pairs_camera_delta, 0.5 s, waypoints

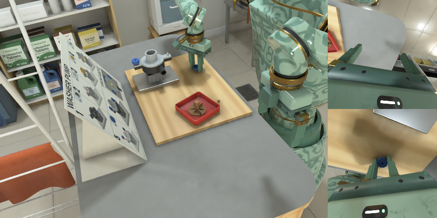R 128 -166 1128, 12 74 66, -75 -37 55, 27. L 262 35 661, 11 75 66, 31 60 -74, 110. Base. Camera 658, -11 -75 -66

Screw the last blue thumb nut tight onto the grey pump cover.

R: position x=-2 y=-16 z=-14 rotation rx=-0.6 ry=-3.7 rz=-3.3 grip=-27 | L: position x=+0 y=+0 z=+0 | base forward=+0 left=+0 turn_left=+0.0
